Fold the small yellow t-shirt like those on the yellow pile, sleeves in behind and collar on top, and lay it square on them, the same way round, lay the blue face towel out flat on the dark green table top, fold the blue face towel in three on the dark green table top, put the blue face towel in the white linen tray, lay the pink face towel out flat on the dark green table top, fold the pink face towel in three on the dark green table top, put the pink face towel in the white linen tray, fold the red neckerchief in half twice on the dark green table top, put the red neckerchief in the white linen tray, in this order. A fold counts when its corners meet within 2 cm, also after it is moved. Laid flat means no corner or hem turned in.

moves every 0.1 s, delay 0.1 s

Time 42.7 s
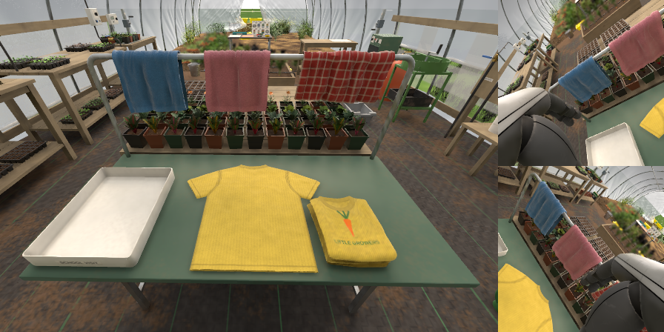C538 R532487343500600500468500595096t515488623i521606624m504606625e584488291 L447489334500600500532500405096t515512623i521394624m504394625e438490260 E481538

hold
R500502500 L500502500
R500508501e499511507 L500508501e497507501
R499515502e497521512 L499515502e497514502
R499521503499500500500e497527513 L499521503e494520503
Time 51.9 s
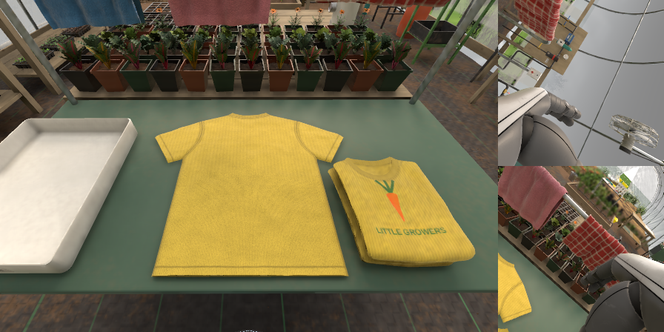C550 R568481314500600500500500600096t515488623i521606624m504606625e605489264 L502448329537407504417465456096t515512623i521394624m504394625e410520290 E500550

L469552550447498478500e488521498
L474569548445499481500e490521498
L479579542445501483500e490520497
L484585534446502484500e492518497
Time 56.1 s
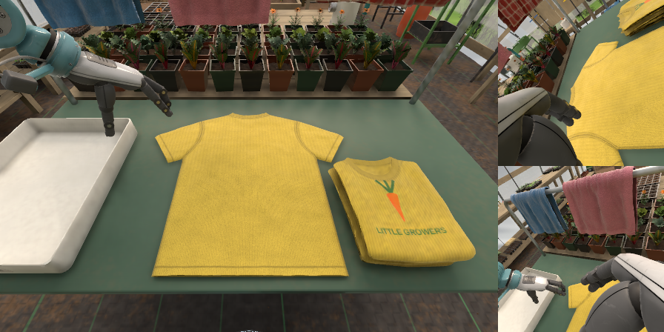C550 R516502317421547461478537590096t515488623i521606624m504606625e610509277 L447569336500600500419500442096t515512623i521394624m504394625e388554274 E500550

R474502496453508535500
R481502502448510534500
R489507511444511533500
R496514519440511531500
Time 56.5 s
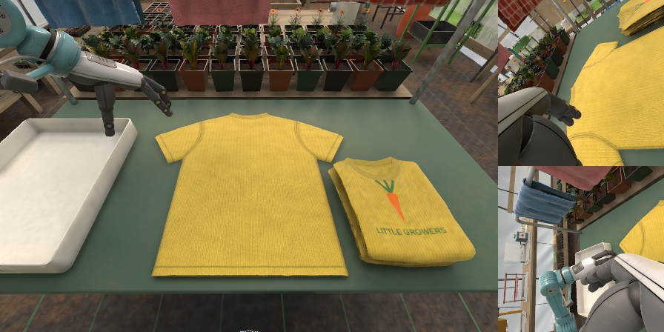C550 R503500315410473465457572555096t515488623i521606624m504606625e613522280 L447569336500600500419500442096t515512623i521394624m504394625e388554274 E500550

R503522525437512530500
R508529530434513529500
R510535532433514528500
R510535531435514526500
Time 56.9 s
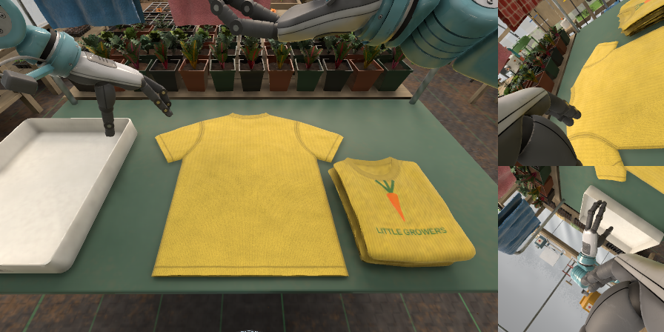C550 R505507328433432530427568495096t515488623i521606624m504606625e616537279 L447569336500600500419500442096t515512623i521394624m504394625e388554274 E500550

R508533527439513523500e496512503
R505532520444511520500
R502534512447510517500
R499537503450509514500e492505507
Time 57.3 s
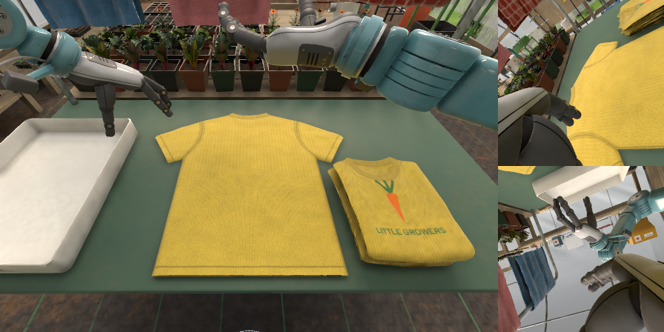C550 R509523342464471589407519469096t515488623i521606624m504606625e615543280 L447569336500600500419500442096t515512623i521394624m504394625e388554274 E500550

R497541493451508510500e490506508
R496543484453507506500e492505507
R496543476455506504500e492504506
R497540469458505501500e493504505
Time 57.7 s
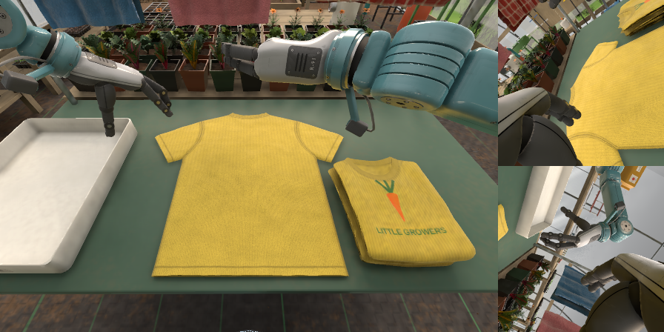C550 R509543339476535591403483481096t515488623i521606624m504606625e611545283 L447569336500600500419500442096t515512623i521394624m504394625e388554274 E500550

R499536464461504499500e494504504
R500532461463503497500e493504505
R501527460466502495500e493504505
R503522460470501494500e493503504
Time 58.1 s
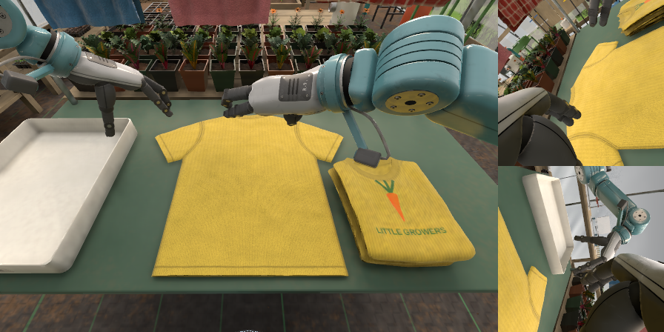C550 R509560323482580557402478500096t515488623i521606624m504606625e609547285 L447569336500600500419500442096t515512623i521394624m504394625e388554274 E500550

R504516462474501493500e494502504
R506513465478500493500e494502503
R506509469481500493500e495502503
R506506473484499494500e496502502
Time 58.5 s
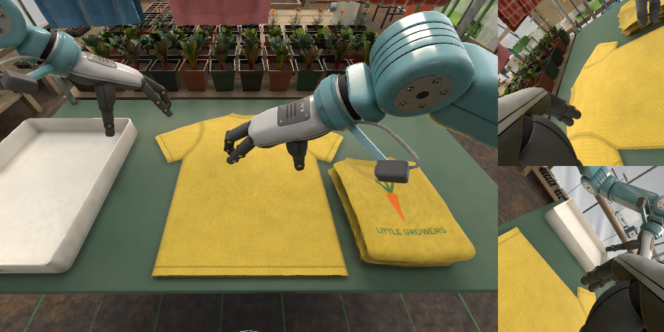C550 R511569306491597522401489508096t515488623i521606624m504606625e606548287 L447569336500600500419500442096t515512623i521394624m504394625e388554274 E500550

R505505478487499495500e497502502
R504503484491500496500e498502502
R503501490494500497500
R502500495
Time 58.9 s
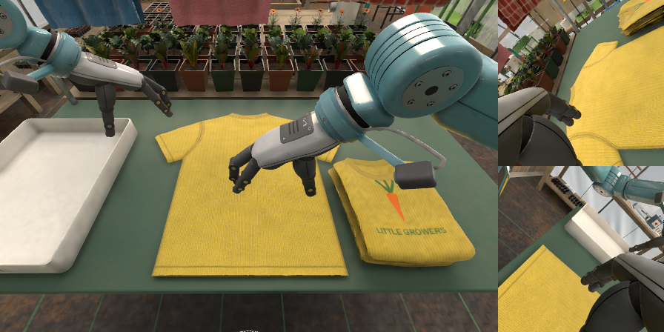C550 R513571295499600503400499509096t515488623i521606624m504606625e605549287 L447569336500600500419500442096t515512623i521394624m504394625e388554274 E500550

hold
hold
hold
R491504498500499500500t500504501i500496501m500496500 L499504505t500496501i500504501m500504500
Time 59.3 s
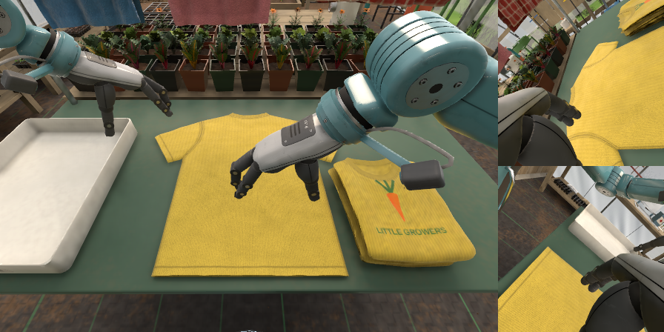C550 R514571293500600500400500508096t515488623i521606624m504606625e605549288 L447569336500600500419500442096t515512623i521394624m504394625e388554274 E500550

R482508495t500510501i500490501m500490500 L499509510500501500500t500490501i500510501m500510500
R473511492500499500500t500511501i500488501m500488500 L499514515t500490501i500512501m500512500
R467514490500499500500t500513500i500488500m500488500 L498516519500502500500t500487500i500512500m500512500
R464515489500498500500t500512500i500489500m500488500 L498517520t500488500i500511500m500512500
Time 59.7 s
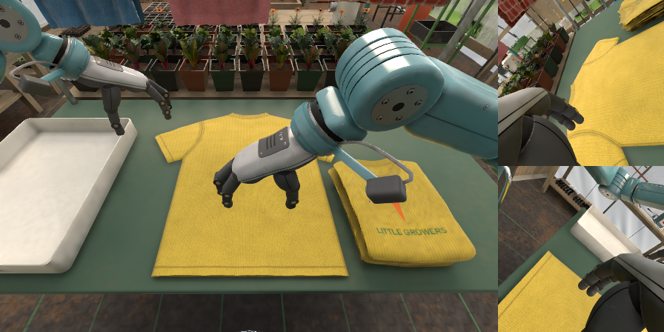C550 R505575291500600500400500507081t515498624i521594626m504596625e599550291 L447573340500600500418499443082t515502624i521406626m504404625e390555276 E500550

R463515489t500512500i500489500m500488500 L498518521501502500500t500488500i500511500m500512500
R464515489500498501500t500513500i500489500m500488500 L499518520501502500500t500487500i500511500m500512500
R464516489500498501500t500503500i500499500m500499500 L499518520500502500500t500497500i500501500m500501500
R465517489500498500500t500513499i500493499m500497499 L499519520500502500500t500487499i500507499m500503499
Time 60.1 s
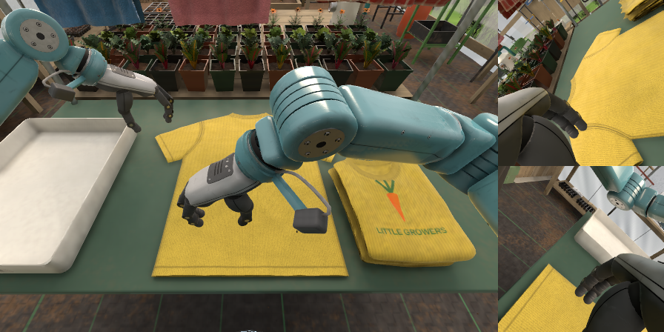C550 R490582286500600500400500504053t515513624i521581626m504581625e584554296 L446581349500600500416500446053t515487624i521419626m504419625e394558279 E500550

R465518489500498500500t500502500i500496500m500496500 L498520520501502500500t500499500i500504500m500504500
R467520489500497501500t500503500m500495500 L498522520501502500500t500497500m500505500
R470522489500497501500m500499500 L499524519500503500500m500501500
R475525490t501511498i500493499m500498499 L500527516500503500500t500488498i500507499m500502499
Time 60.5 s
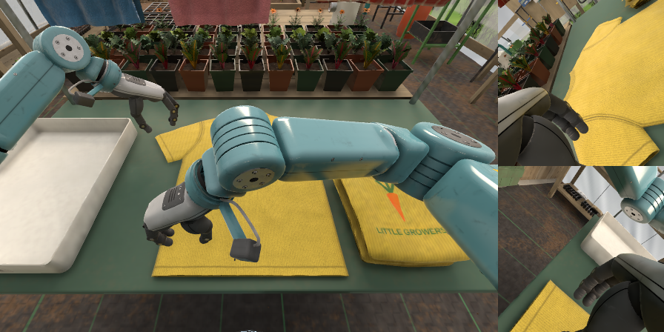C550 R475590282500600499400500500045t515518624i521577626m504578625e569558298 L446590358500600500414500449045t515483624i521423626m504422625e400560283 E500550

R480526492t500499500i500499500m500498500 L500527513501503500500t500499500i500501500m500502500
R487523494t500498500i500501500 L501522509501502500500t500502500i500499500
R493517496 L501515505500502500500
R497509498 L501508502
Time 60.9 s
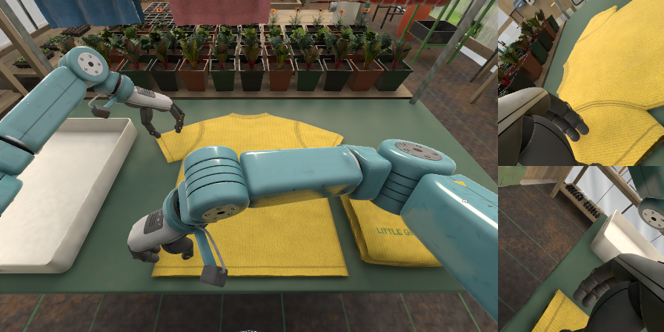C550 R467600278500600500400500500042t515519624i521575625m504576625e561564296 L446600363501600500412500452042t515481624i521425625m504424625e406563286 E500550

R499503500500499500500 L500503501
hold
hold
L500500500
R500503500 L500503500
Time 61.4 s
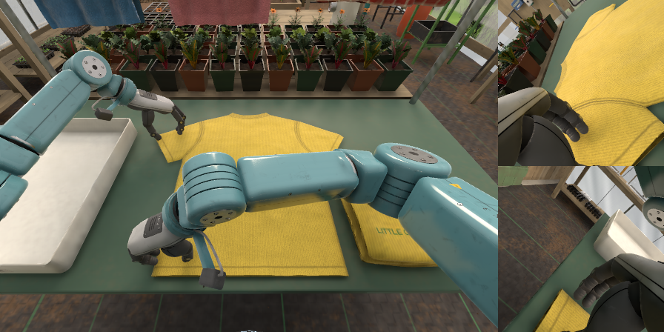C550 R467602278500600500400500499043t515518624i521576625m504576625e560566296 L446602363500600500412500453043t515482624i521424625m504424625e407563287 E500550

R500506500 L500506500
R500508500 L500508500
R500508500 L500508500
R500506500 L500506500
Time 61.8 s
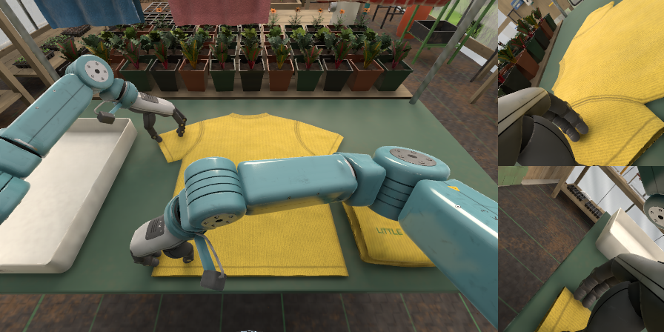C550 R467604278500600500400500499043t515518624i521576625m504576625e561567295 L446604363500600500412500453043t515482624i521424625m504424625e407564286 E500550

R501504500 L500504500
R501503500 L500503500
R500503500 L500504500
R500504500 L500504500
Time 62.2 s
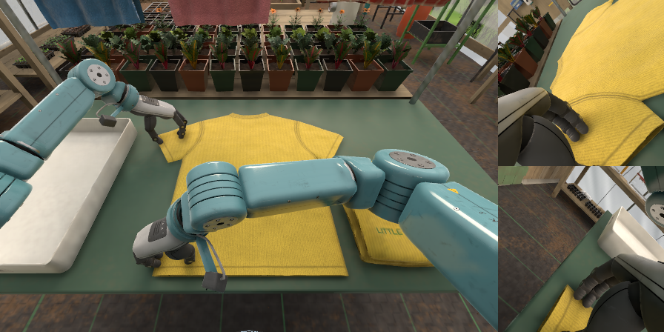C550 R467606278500600500400500499043t515518624i521576625m504576625e561568295 L446606363501600500412501453044t515483624i521424625m504424625e407565286 E500550

L500504500m500499500
hold
R500503500 Li500499500
Rt500499501m500501501 Lm500499501
Lt500500501
Ri500501500
hold
L500505500
L500505500500500500500
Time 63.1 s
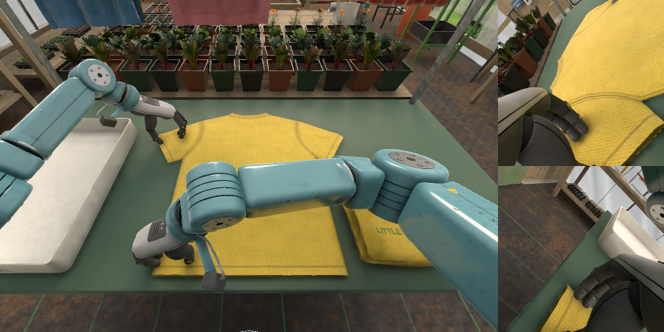C550 R467606278500600500400500499043t515518625i521576625m504576625e561568295 L446606364500600500412500453044t515483625i521424625m504424625e407565287 E500550

hold
Rt500503500i500497500m500497500 Lt500496499i500502500m500502500
R501503500t500505500i500495500m500495500 L500505500t500494499i500505500m500505500
R502503500t500506500m500495500 L501504501
R503503500t500506500i500495500m500495500 L502504501i500505500m500505500
R503503501t500506500i500495500m500495500 L502504501t500496500i500505500m500505500
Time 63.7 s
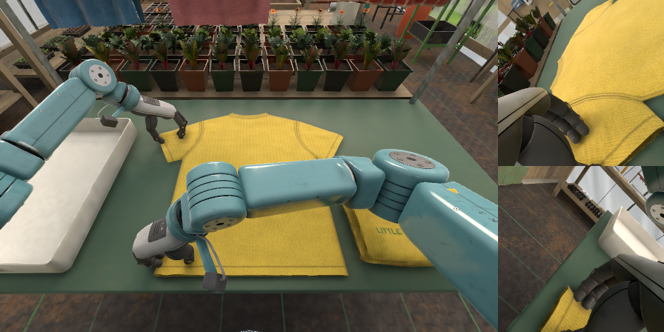C550 R467605278500600500400500499037t515520625i521572625m504572625e561568295 L446606364500600501412501453037t515480624i521427625m504428625e408565287 E500550

R503503501t501506500i500495500m500495500 L502504501i500504500m500505500
R503503501t501507500i500495500m500495500 Lt500496500i500505500m500505500
R503503501t500507499i500495500m500495500 L501504501t500496500i500505500m500505500
R503503500t500507499i500495500m500495500 L502504501t500496500m500505500
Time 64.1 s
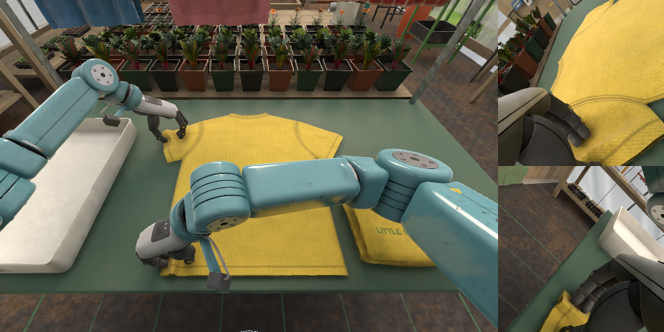C550 R468605278500600500400500499027t515525625i521567625m504566625e562568295 L447606364500600501412501453029t515477624i521433625m504433625e408565287 E500550

R502503500t500506499i500495500m500495500 L502504501t501496500i500505500m500505500
R502503500t500505500i500495500m500495500 L501504501t501495500i500505500m500505500
R503503501i500495500m500495500 L501504501i500505500m500505500
R503503501t501505500i500495500m500495500 L502504501t500495500i500505500m500505500
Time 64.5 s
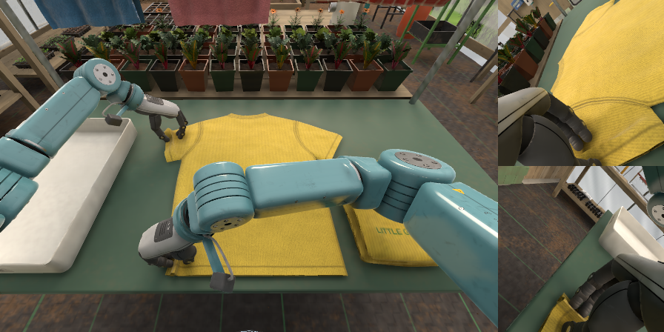C550 R469606278500600500400500499015t515530624i521561625m504560625e563568295 L448606365501600501412501453020t515474624i521438625m504439625e409565288 E500550

R503503501t500505500i500495500m500495500 L502504501t500495500i500505500m500505500
R503503500t500505500i500494500m500495500 L502504501t500495500i500505500m500505500
R503503500t500505500i500494500m500495500 L502505501t500495500i500505500m500505500
R503504501t500506500i500494500m500494500 L501504501t500494500i500505500m500505500
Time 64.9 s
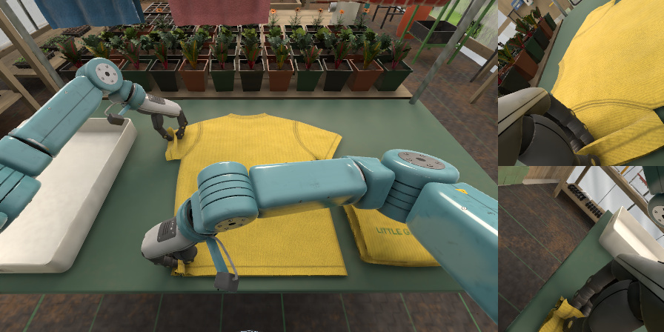C550 R471605278500600500400500499004t515535625i521555626m504554626e565568295 L449606365501600501412501453010t515469625i521444626m504445625e410565288 E500550

Rt501506500i500493499m500494500 Lt500494500i500506500m500505500
Rt501503499i500496499m500498499 L500505500t500494500i500506499m500506500
R501504501t502516495i499487495m500494497 Lt500493499i500506498
Rt503528488i497480491m501490494 L499505500t501490497i499507498m500503498
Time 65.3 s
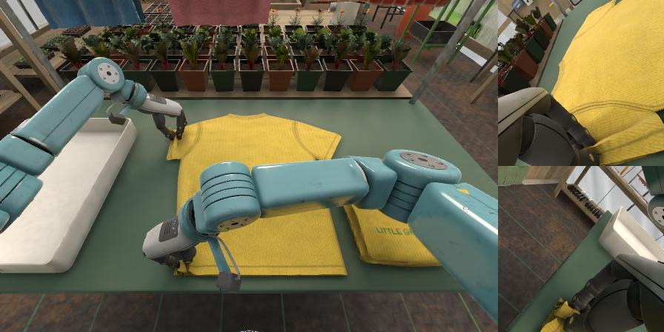C550 R471605278500600500400500499000t515537626i522552626m504551626e565568295 L450605366501600501412501453001t515466625i521449626m504450626e411565288 E500550

R501503501t505536483i496475487m501487493 Lt502477492i498514494m500507496
L499505500t504466485i497521489m501511493
Lt505464483i498523488
hold
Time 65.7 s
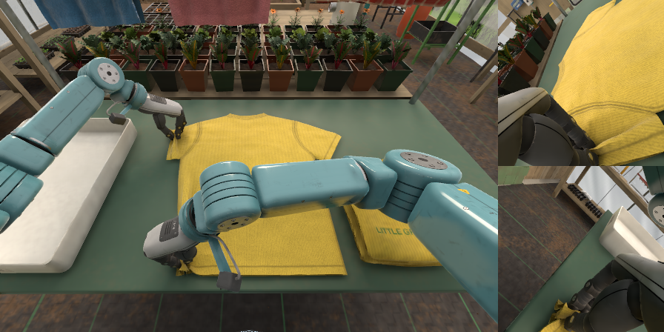C550 R471605278500600500400500499000t515538625i522550626m506550626e565568295 L450606366501600501412501453000t514465625i519451625m503452625e411565288 E500550

hold
hold
R501500500500500501500 L500498500500500501500
R501498500500500502500 L502491500
R502494500500500503500 L504482500501501502500
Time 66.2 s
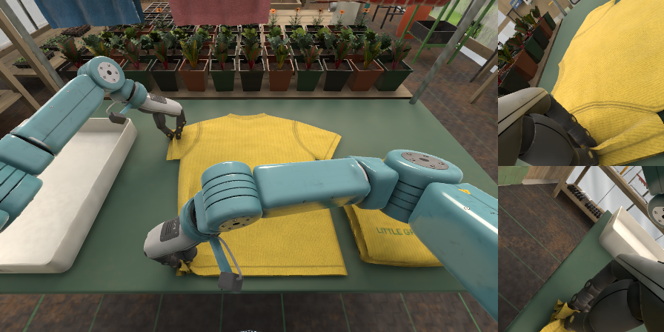C550 R471605278499600500400499499000t515538625i522551626m507551626e566568295 L450605365499600500412500453000t515464625i521451625m503453625e411564288 E500550

R503490500500500504500 L507476499502501503500
R504489500500500505500 L510475499502501503500
R504490500500500505500 L512477500502502503500
R505491500500500504500 L516478501502502502500
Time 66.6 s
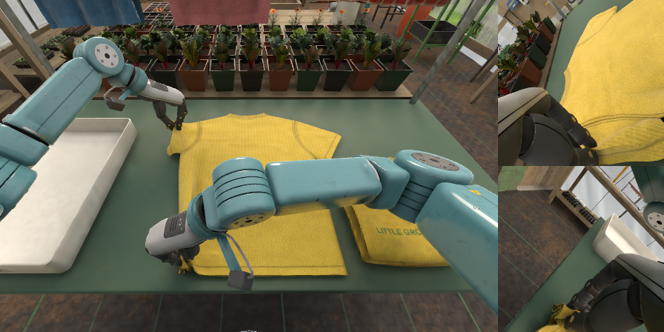C550 R472601278493600500400493499000t515538625i522551626m507551626e569568294 L453595365496600503411498454000t515464625i521451625m503453625e410561289 E500550

R506492500499500504500 L518480500502501502500
R507493500499500504500 L520482500501501502500
R508493500500500504500 L522484500501501503500
R508494500500500504500 L524486500502501503500
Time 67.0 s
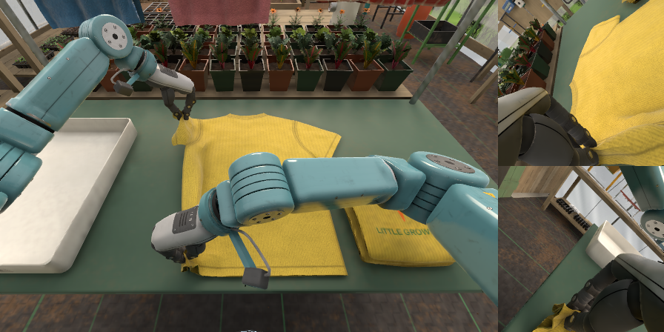C550 R475598278487599499401487499000t515538625i522550626m507550626e574569294 L461586366492600506410496456000t515464625i521451625m503453625e414557292 E500550

R508495500500500504500 L525488500502501502500
R508496500500500504500 L525490500502501502500
R509496500500500504500 L526492500502501503500
R509497500500500504500 L527495500502502503500
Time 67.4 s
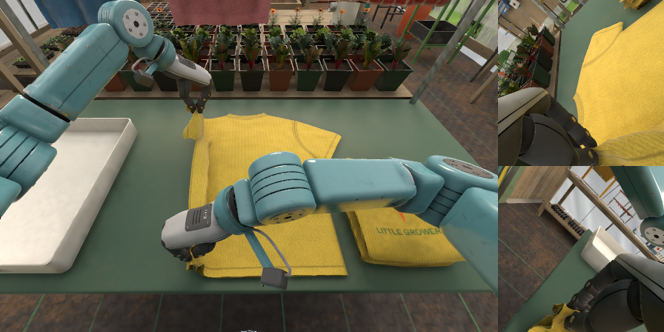C550 R478595278481598500402481499000t515538625i522550626m507550626e580569292 L472582366489599509410493457000t515464625i521451625m503453625e419554295 E500550

R509499500500501503500 L527499500
R509500500500500504500 L527501500501501502500
R509501500500500504500 L527502500502501503500
R509501500500500504500 L527504500502501503500e517496504
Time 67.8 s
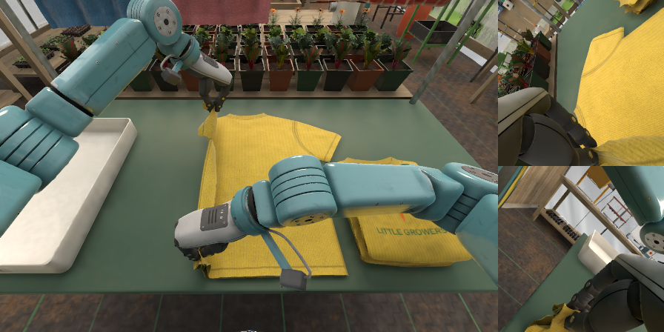C550 R482595278475597500403475499000t515538625i522550626m507550626e586571290 L483581366485598511409491459000t515464625i521451625m503453625e427552298 E500550

R509502500500500504500 L526507500502501502500e517497503
R508504500499500504500 L525510500502501502500
R508505500500500504500 L524513499502502502500
R508507500500500504500 L522517499502502503500
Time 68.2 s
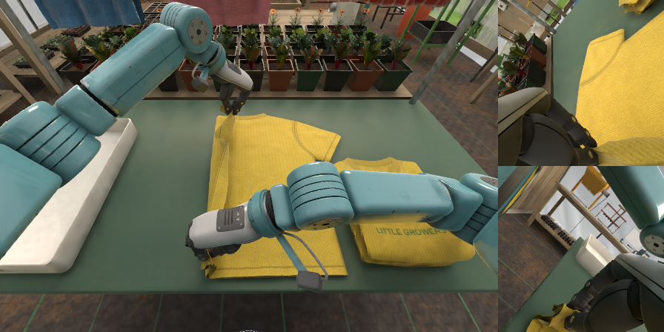C550 R485596278470595500405470500000t515538625i522550626m507550626e593573286 L494584366481597514409489460000t515464625i521451625m503453625e435552299 E500550

R507507500500500505500 L520519500502501503500
R506508500500500505500 L517521500502501503500
R505509500500500504500 L514523500502501503500
R503510500500500504500 L509524500502501503500
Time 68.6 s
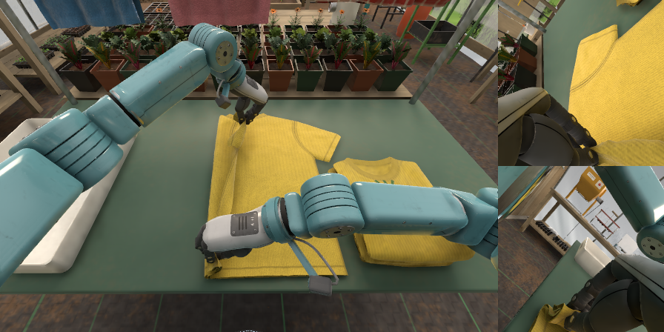C550 R488599278463593500407463499000t515538625i522550626m507550626e599575281 L502593366477596517409485461000t515464625i521451625m503453625e442554299 E500550

R502509500500500504500 L506522499502502502500
R501507500500500503500 L504517499502501502500
R501505500500500502500 L502512500
R501503500 L501507500
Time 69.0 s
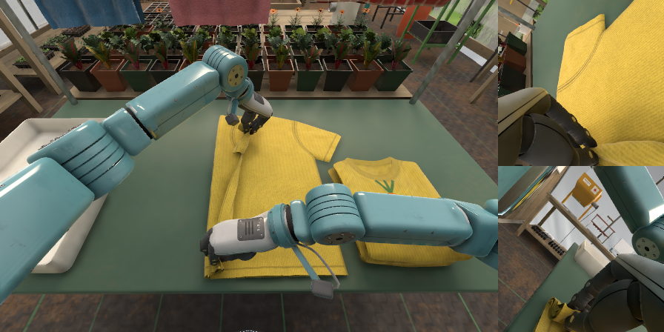C550 R489602278458591500409458499000t515538625i522550626m507550626e602577277 L505601366474595520409483462000t515464625i521451625m503453625e445558298 E500550

L500503500500501500500
L500500500
hold
Rt504534483i496477488 Li497522489
R499500500500500498500t503524489i497485493m498493495 L500499501499499498500t503475489i498514493m502503497
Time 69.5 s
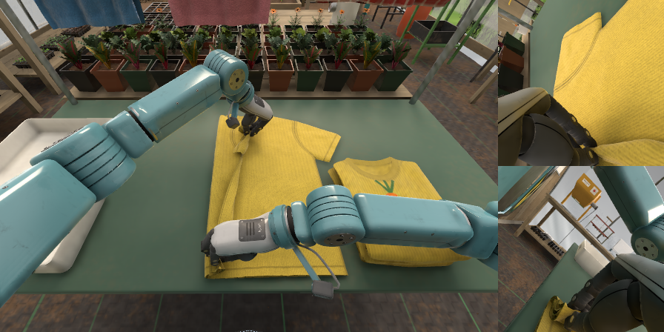C550 R489603278458591500409458499000t515538625i522550626m507550626e602578277 L505602366475595520409483463000t515464625i521451625m503453625e446559298 E500550

R499500500500500496500t501505497i499502499m498505499 L500500501499499497500t501494496i499497499m501491499
R499499500500500493500t500491499i499509499m499511499 L500500500498500495500t500507499i500485501m500482501
R500499500500500491500t500488500i499517501m498513500 L501500500498500493500t500510500i500483500m501483501
R499499500500500490500t501486500i499516499m498514500 L501500500497500492500t500512501i500484499m501488501
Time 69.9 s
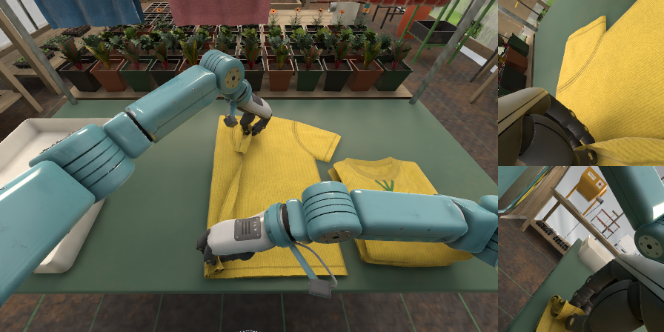C550 R489603278465594500406465499006t515535624i522556625m505558625e600577279 L505602366480596518408488463009t515465623i521442626m503440625e445559298 E500550

R499499500500500490500t500493501i499509500m499507501 L501501500497499493500t500506501i500494500m501496500
R499499500500500490500t500499500i500501499 L501501501497499493500t500502500i500499500
R500500500500500491500 L501500501497500493500t500499500
R500500500500500491500m500499500 L500500500498500493500t500499500
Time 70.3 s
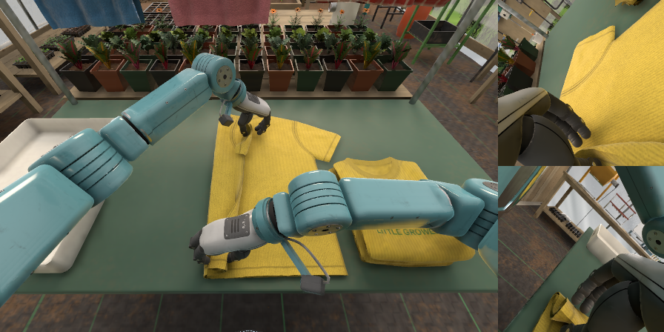C550 R489603278479598500402479499026t515526624i521567625m504567626e594574284 L506602366491599514407496462026t515474624i521433625m504433625e444561297 E500550

R500499500500500492500 L501500500498499493500i500501500
R499499500500500494500 L500501500498499495500
R499500500500500495500 L501500500499500497500
hold
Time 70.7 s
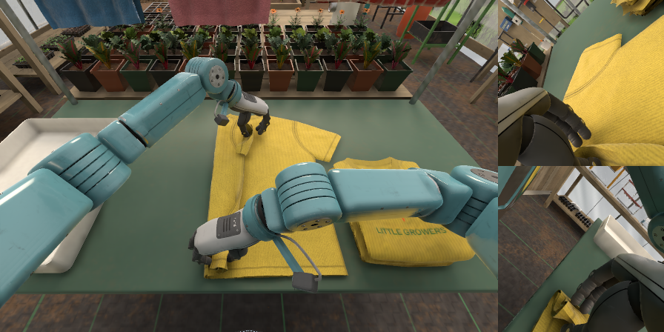C550 R489603278489599500401489499024t515527624i521567625m504566626e589571288 L506603366499599511408503462025t515473624i521434625m504433625e442563297 E500550

hold
hold
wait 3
R501501500500500498500 L501502500498500499500
R503502499500500495500 L502504500496500499500
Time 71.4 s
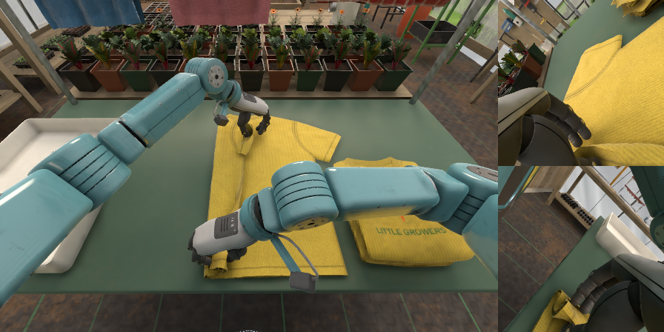C550 R489603278491600500400491499024t515527624i521567625m504566626e588570289 L507603366499599511408504462024t515473624i521434625m504433625e442563297 E500550

R506503499500500494500 L505503498496500500500
R509503499500500494500 L508502497497500500500
R512502499 L511501496
R513500499 L511500495
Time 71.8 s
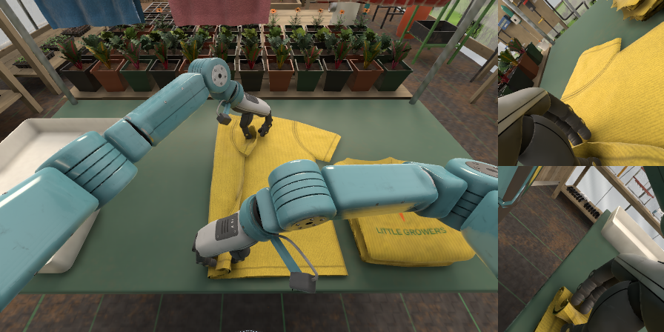C550 R492604278499600500400499500024t515527624i521567625m504566626e587569290 L509604365500600505408502462024t515473624i521434625m504433625e446562297 E500550

R513500499 L512500494
R513500499 L512500495
R513501500 L512500495
R513501500 L511500495
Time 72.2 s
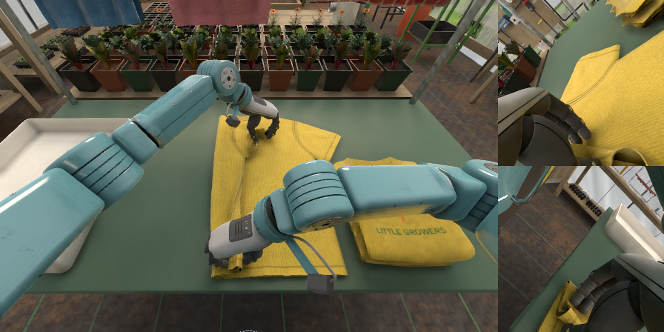C550 R498604278500600500400500499024t515527624i521567625m504566626e593568288 L514604363500600505408502462024t515473624i521434625m504433625e448563297 E500550

R512500500 L511500495
R511500500 L510500495
R509500500 L508500496
R506500499e506495499 L505500498
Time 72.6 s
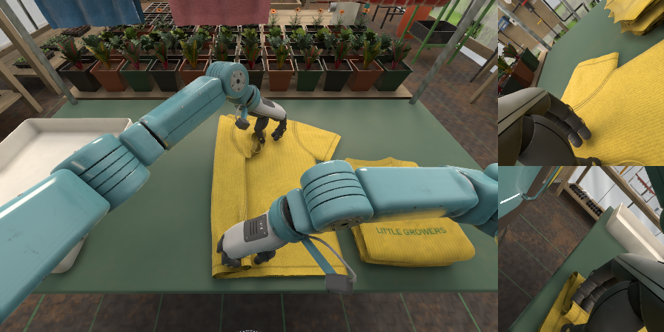C550 R503604278500600500400500500024t515527624i521567625m504566626e598567286 L518604360500600505408502462024t515473624i521434625m504433625e450563296 E500550

R503500500
hold
L500500500
hold
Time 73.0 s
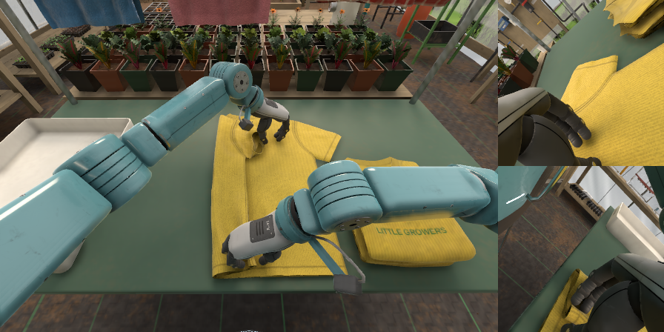C550 R505604278500600500400500500024t515527624i521567625m504566626e600566286 L520604360500600505408502462024t515473624i521434625m504433625e451563296 E500550

hold
L500496500t500503500i500497500m500497500e498495502
L499491499t500509500i500491500m500492500
L496487498500501500500
L492487498500502500500
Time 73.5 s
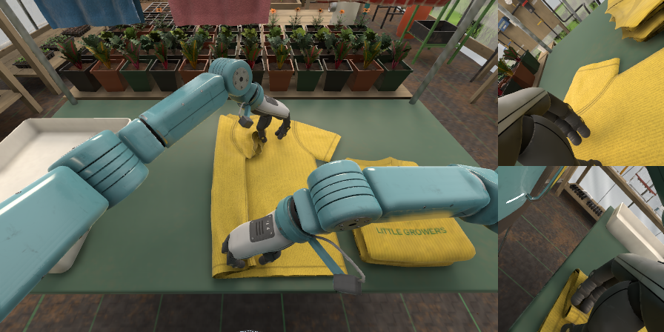C550 R505604278500600500400500500024t515527624i521567625m504566626e600566286 L519601360500600505408502462035t515478624i521428625m504428625e450562297 E500550

L486491498500503500500
L482497498499503500500
L480500498499504501500
L481501498500504501500
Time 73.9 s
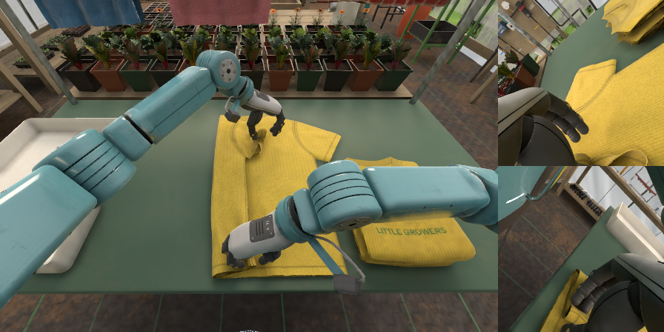C550 R505604278500600500400500500024t515527624i521567625m504566626e600566286 L513598359500600505406502466042t515482624i521425625m504425625e445561297 E500550

L487507498500504500500
L492512499500504500500
L497512499
L499509500500501500500
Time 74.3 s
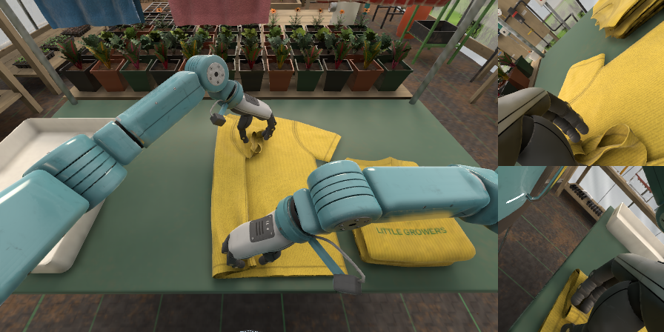C550 R505604278500600500400500500024t515527624i521567625m504566626e600566285 L508601358500600505404502471042t515482624i521425625m504425625e441563296 E500550

L499505500
L500502500
hold
hold
hold
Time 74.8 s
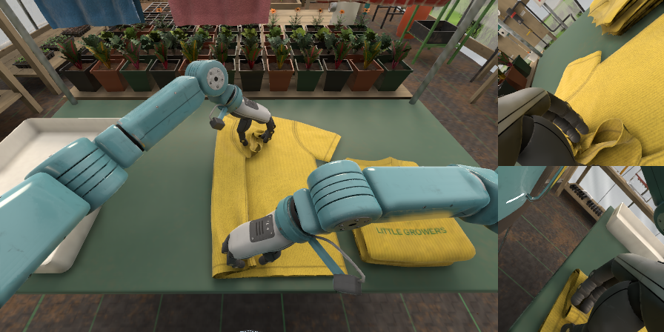C550 R505604278500600500400500500024t515527624i521567625m504566626e600566286 L508603358500600505404502472042t515482624i521425625m504425625e441565296 E500550

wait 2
R500501500
hold
R499502501
hold
R500500500
